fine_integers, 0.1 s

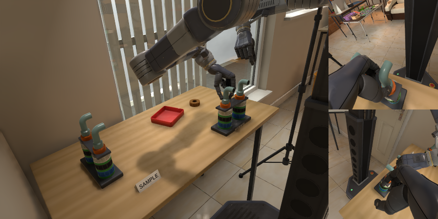R 267 -273 248, -34 -12 -93, -34 94 0, 22, tips 15 21 125, 15 72 126, 7 43 74, -9 40 66, -21 39 59. L 247 -44 159, -26 25 -93, 71 70 -1, 8, tips 18 -30 124, 16 -61 125, 7 -45 63, -10 -43 56, -22 -42 51. Base. Camera -208 634 534, 70 -54 -46, -65 -76 -9
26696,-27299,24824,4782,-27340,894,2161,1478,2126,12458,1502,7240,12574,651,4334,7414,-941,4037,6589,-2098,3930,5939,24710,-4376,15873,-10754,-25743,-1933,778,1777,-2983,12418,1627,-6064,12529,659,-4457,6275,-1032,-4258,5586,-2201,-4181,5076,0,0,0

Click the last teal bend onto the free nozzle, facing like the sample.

26742,-27339,24808,4780,-27334,896,2169,1464,2138,12458,1496,7283,12580,644,4360,7367,-945,4005,6560,-2113,3951,5904,24736,-4330,14641,-10755,-25778,-1995,0,1707,-4634,11908,1881,-4316,11945,655,-4464,6275,-1054,-4285,5580,-2161,-4181,5064,-6,-10,-4
